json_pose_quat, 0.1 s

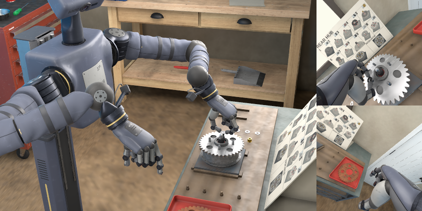R 459 -323 1102, 0 0 -100, 100 0 0, 56, tips 15 -1 125, 15 95 126, 6 44 74, -10 40 65, -22 39 59. L 542 122 961, 0 0 -100, -100 3 0, 6, tips 18 -32 106, 19 -61 107, 6 -45 63, -10 -42 56, -22 -42 51. Base. Camera 939 -1207 1826, -38 79 -48, 91 42 -4
{"right": {"position": [0.459, -0.323, 1.102], "rotation": [0.001, 0.708, 0.707, 0.001], "gripper": 0.056, "thumb": [0.015, -0.001, 0.125], "index": [0.015, 0.095, 0.126], "middle": [0.006, 0.044, 0.074], "ring": [-0.010, 0.040, 0.065], "little": [-0.022, 0.039, 0.059]}, "left": {"position": [0.542, 0.122, 0.961], "rotation": [0.000, 0.697, -0.717, -0.002], "gripper": 0.006, "thumb": [0.018, -0.032, 0.106], "index": [0.019, -0.061, 0.107], "middle": [0.006, -0.045, 0.063], "ring": [-0.010, -0.042, 0.056], "little": [-0.022, -0.042, 0.051]}, "base": [0.000, 0.000, 0.000]}

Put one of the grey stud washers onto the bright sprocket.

{"right": {"index": [0.015, 0.096, 0.126], "middle": [0.006, 0.044, 0.073], "ring": [-0.010, 0.040, 0.066], "little": [-0.021, 0.038, 0.059]}, "left": {"position": [0.542, 0.122, 0.955], "gripper": 0.000, "thumb": [0.018, -0.040, 0.102], "index": [0.020, -0.053, 0.103], "middle": [0.006, -0.045, 0.062], "ring": [-0.010, -0.042, 0.057], "little": [-0.021, -0.041, 0.051]}}
